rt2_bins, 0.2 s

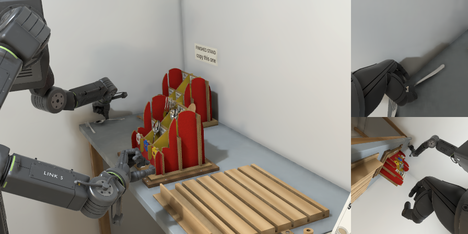R 318 -328 149, 99 13 -1, -13 98 12, 6, tips 14 26 90, 15 53 92, 5 36 62, -9 34 55, -18 33 50. L 385 579 -2, -1 14 -99, 7 -99 -14, 6, tips 14 -26 91, 15 -53 92, 5 -36 62, -8 -34 55, -18 -33 50. Base. Camera 20 -1359 612, 32 90 -31, 93 -35 -6

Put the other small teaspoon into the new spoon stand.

0 128 128 128 128 128 128 235 128 128 128 128 128 128 128 128 128 128 128 128 128 128 128 128 128 121 128 128 128 234 128 128 128 128 128 128 128 128 128 128 128 128 128 128 128 128 128 128
